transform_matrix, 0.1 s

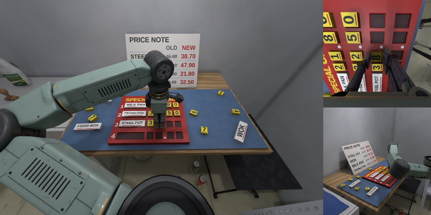R 550 39 54, 0 0 -100, -100 -9 0, 31. Base. Head 4 46. Camera 237 6 460, 69 5 -72, 8 -100 0
matrix: 0.089 -0.996 0.002 0.550 -0.996 -0.089 -0.001 0.039 0.001 -0.002 -1.000 0.054; gripper: 0.031
base: 0.000 0.000 0.000
head: 0.076 0.800

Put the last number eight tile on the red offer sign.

matrix: 0.089 -0.996 0.004 0.550 -0.996 -0.089 -0.001 0.039 0.001 -0.003 -1.000 0.049; gripper: 0.001
